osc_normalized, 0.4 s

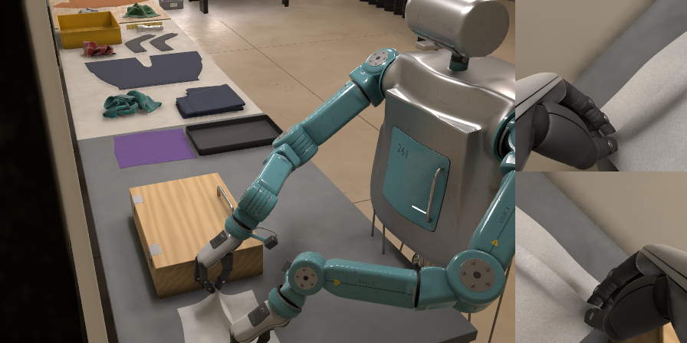R 606 -55 904, 2 0 -100, 100 -9 2, 0, tips 16 42 123, 21 55 124, 4 53 124. L 620 170 902, 1 0 -100, -100 8 -1, 0, tips 16 -42 123, 21 -56 125, 4 -54 123. Base. Camera 924 865 1736, -37 -79 -48, -91 42 0

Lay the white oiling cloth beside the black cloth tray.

[-0.010, 0.000, 0.299, 0.001, -0.025, 0.001, 1.00, 0.000, 0.000, 0.000, 0.000, 0.000, 0.000, 0.000, 0.000, 0.000, -0.013, 0.000, 0.301, -0.002, -0.026, 0.001, 1.00, 0.000, 0.000, 0.000, 0.000, 0.000, 0.000, 0.000, 0.000, 0.000, 0.000, 0.000, 0.000]
